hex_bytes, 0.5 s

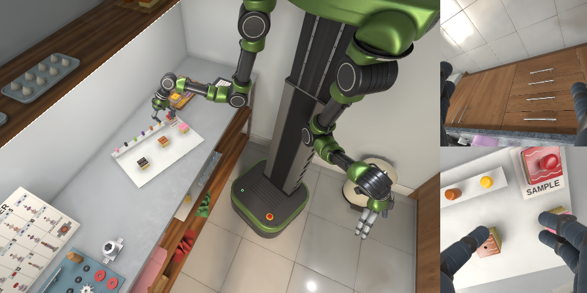R -330 1000 928, 0 100 0, 86 0 51, 54, tips 0 -36 145, 12 35 146, -12 36 147. L 532 905 300, 9 90 -42, 84 16 52, 126, tips 0 75 145, 12 -74 147, -12 -74 147. Base. Camera 1119, -2 81 59, 100 3 0

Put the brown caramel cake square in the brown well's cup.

57856B9BA8038115FB90C8008008008008008008008008007FF7FC803800800800000800800800800800800800800800800800800
